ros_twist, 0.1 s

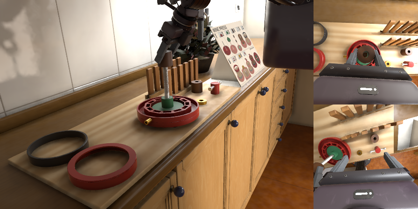R 471 -259 244, 0 0 -100, -17 -99 0, 110. L 455 -37 218, 57 -5 -82, -8 -100 0, 47. Base. Camera 12 644 360, 55 -76 -35, -83 -56 -7

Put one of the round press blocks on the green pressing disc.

right_twist: {linear: {x: 0.000, y: 0.000, z: 0.000}, angular: {x: 0.00, y: 0.00, z: 0.00}}
right_gripper: {position: 0.110}
left_twist: {linear: {x: 0.006, y: -0.002, z: -0.203}, angular: {x: 0.00, y: 0.00, z: 0.00}}
left_gripper: {position: 0.037}
cmd_vel: {linear: {x: 0.000, y: 0.000}, angular: {z: 0.00}}
